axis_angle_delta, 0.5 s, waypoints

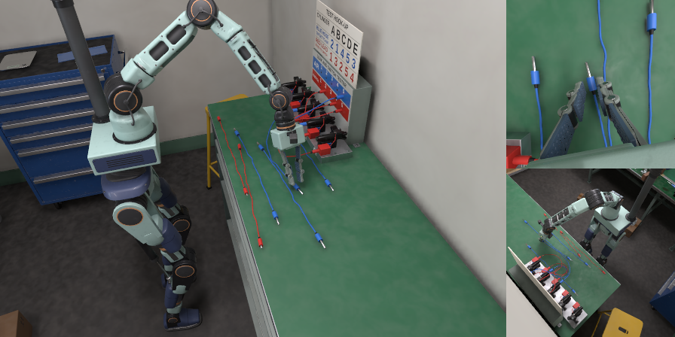R 540 -225 904, 8 -33 -94, -97 -24 1, 21. Base. Camera 218 -1159 1772, 14 76 -64, 97 -23 -6

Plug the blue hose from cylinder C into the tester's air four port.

position: 0.1 0.0 -2.0; rotation: 0.01 -0.34 -0.94 0.4
base: 0.0 0.0 0.0
